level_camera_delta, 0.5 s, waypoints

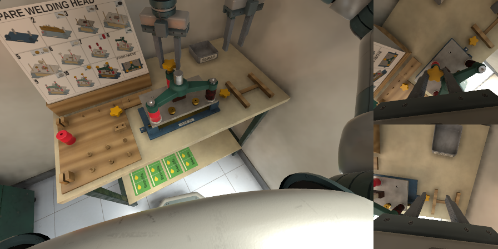R 186 360 598, 0 100 0, 90 0 44, 63. L -60 359 471, 0 100 0, 98 0 -22, 47. Base. Camera 549, 0 85 52, 100 0 0

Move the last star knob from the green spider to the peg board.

R500500500 L500499502500354500490 B500500500
